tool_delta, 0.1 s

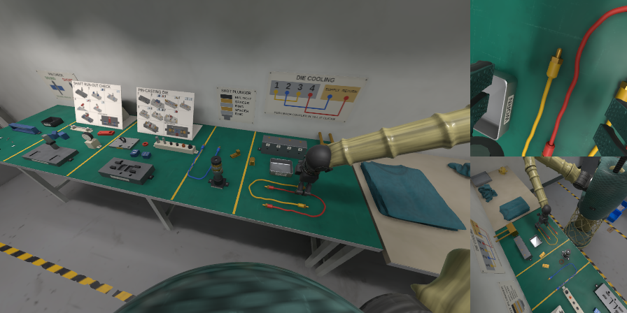R 297 584 467, 9 94 34, -22 35 -91, 112. Base. Camera 672, 0 68 73, 100 0 0

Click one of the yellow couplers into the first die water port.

R500500506500500500460 B500500500
